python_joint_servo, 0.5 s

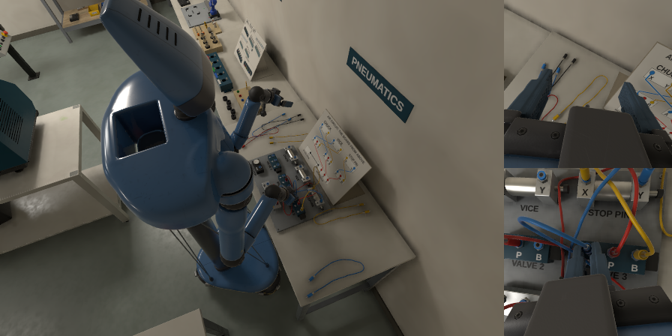R joints -37 -22 121 -13 -66 23, 378 -53 876, 56 15 -82, 26 -97 0, 12. L joints 20 5 140 0 -95 0, 504 371 1138, 72 26 -64, 34 -94 0, 94. Torso joints 736. Base. Camera 58 -660 2134, 12 56 -82, 94 -34 -10
right.servo_j([-0.639, -0.388, 2.104, -0.232, -1.145, 0.409])
right.gripper.move(0.012)
left.servo_j([0.351, 0.086, 2.447, 0.000, -1.657, 0.000])
left.gripper.move(0.094)
torso.move(0.736)
base.move(0.000, 0.000, 0.000)

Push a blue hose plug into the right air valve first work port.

right.servo_j([-0.638, -0.384, 2.042, -0.239, -1.094, 0.423])
right.gripper.move(0.000)
left.servo_j([0.349, 0.090, 2.440, -0.002, -1.656, 0.000])
